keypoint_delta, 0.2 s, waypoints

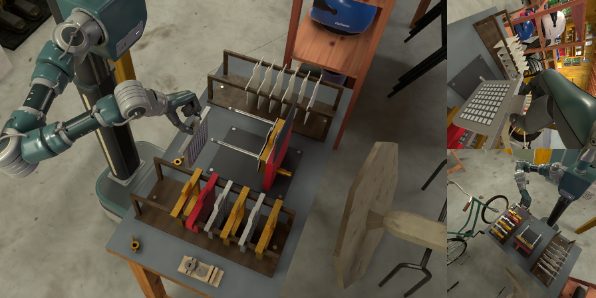R -76 909 715, 53 83 -20, 38 -2 92, 21, tips 16 22 124, 15 71 125, 7 45 63, -10 43 56, -22 42 50. Base. Camera 2048, 0 82 57, 100 0 0

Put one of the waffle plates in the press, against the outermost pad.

R590500551505500512495500484t501523494i503479494m500500500r500499500l501499501 B500499500
